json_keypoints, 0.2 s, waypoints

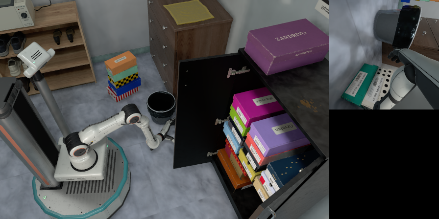R 686 352 136, 86 9 -50, -11 99 -1, 136, tips 22 -43 159, 30 174 158, 6 175 159, -17 176 154, -42 171 126. Base. Camera 529 -818 1870, 3 64 -77, 100 -5 0
{"arm": {"points": [582.9, 340.9, 195.3, 694.9, 274.0, 136.3, 678.1, 429.4, 135.2], "thumb": [21.6, -42.6, 158.7], "index": [29.9, 173.8, 158.5], "middle": [5.9, 174.9, 159.5], "ring": [-17.3, 175.6, 153.8], "little": [-41.5, 171.1, 126.2]}, "base": [0.0, 0.0, 0.000]}

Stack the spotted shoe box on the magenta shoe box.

{"arm": {"points": [599.8, 341.5, 181.6, 712.3, 275.2, 122.7, 695.0, 430.5, 122.3], "thumb": [21.3, -42.4, 158.0], "index": [29.8, 172.9, 159.0], "ring": [-17.2, 175.7, 153.8], "little": [-41.1, 171.4, 126.0]}, "base": [0.0, 0.1, 0.000]}
